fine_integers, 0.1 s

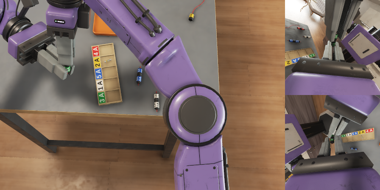R 526 -48 198, -41 18 -90, 90 -11 -43, 18. L 513 -35 158, -71 -69 -12, -67 62 41, 11. Camera 200 -170 769, 36 -4 -93, -11 -99 0
52583,-4796,19794,-20590,-17637,2695,1846,51267,-3471,15835,9599,-13969,2578,1077

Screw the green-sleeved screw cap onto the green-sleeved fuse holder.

52597,-4792,19780,-15863,-21788,1284,1846,51260,-3477,15837,9595,-13969,2575,0
